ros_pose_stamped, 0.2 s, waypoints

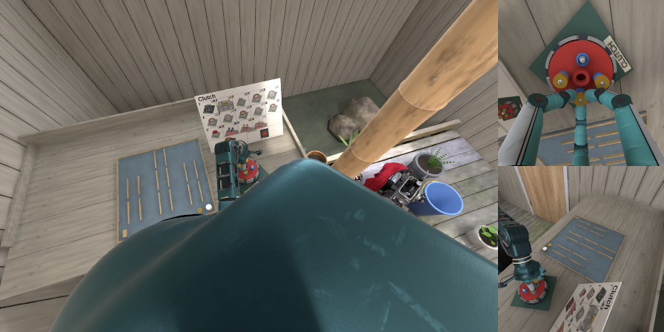R 353 -348 94, 0 0 -100, -13 99 0, 16, tips 0 -17 152, 14 8 152, -14 8 151. Base. Head -53 63. Camera 68 -51 885, 28 -36 -89, -79 -61 0
pose: {position: {x: 0.3534, y: -0.3478, z: 0.0939}, orientation: {x: -0.065, y: 0.998, z: 0.002, w: 0.001}}
gripper: {position: 0.0163}
thumb: {thumb_x: 0.0000, thumb_y: -0.0171, thumb_z: 0.1517}
index: {index_x: 0.0137, index_y: 0.0079, index_z: 0.1516}
middle: {middle_x: -0.0142, middle_y: 0.0082, middle_z: 0.1512}
base: {forward: 0.0000, left: 0.0000, turn_left: 0.000}
head: {pan: -0.918, tilt: 1.097}

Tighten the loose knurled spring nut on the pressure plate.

pose: {position: {x: 0.3543, y: -0.3473, z: 0.0938}, orientation: {x: 0.166, y: 0.986, z: 0.002, w: 0.001}}
gripper: {position: 0.0012}
thumb: {thumb_x: 0.0000, thumb_y: -0.0101, thumb_z: 0.1488}
index: {index_x: 0.0057, index_y: 0.0029, index_z: 0.1476}
middle: {middle_x: -0.0072, middle_y: 0.0042, middle_z: 0.1482}
head: {pan: -0.916, tilt: 1.097}
